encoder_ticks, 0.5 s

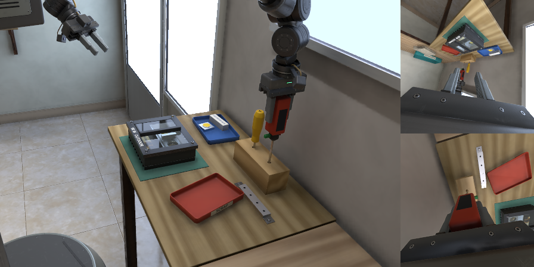R joints 90 51 -120 60 -63 14 32, 552 -572 219, 2 0 -100, -94 34 -2, 42. L joints 57 43 -92 130 -21 -27 65, 381 27 271, 21 -79 -57, 97 26 0, 36. Torso joints 908. Base. Camera -219 -1026 658, 63 59 -50, 71 -70 6
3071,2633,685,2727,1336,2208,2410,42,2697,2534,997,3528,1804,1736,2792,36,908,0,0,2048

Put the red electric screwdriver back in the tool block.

3010,2606,686,2664,1379,2228,2395,32,2700,2528,997,3524,1800,1735,2798,36,908,0,0,2048
